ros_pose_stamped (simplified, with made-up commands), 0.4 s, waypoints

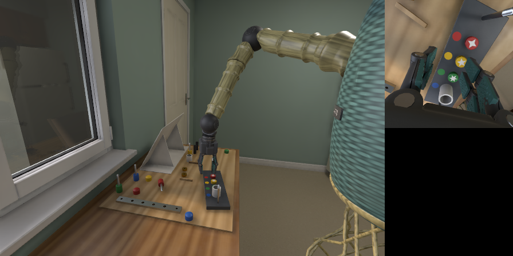R 606 -261 107, 0 0 -100, -86 -51 0, 53. Base. Camera 332 539 563, 39 -88 -28, -91 -41 1
pose: {position: {x: 0.6058, y: -0.2609, z: 0.1068}, orientation: {x: -0.867, y: 0.497, z: -0.001, w: 0.002}}
gripper: {position: 0.0529}
base: {forward: 0.0000, left: 0.0000, turn_left: 0.000}

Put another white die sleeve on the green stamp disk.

pose: {position: {x: 0.7066, y: -0.3684, z: 0.1067}, orientation: {x: -0.909, y: 0.417, z: 0.001, w: 0.002}}
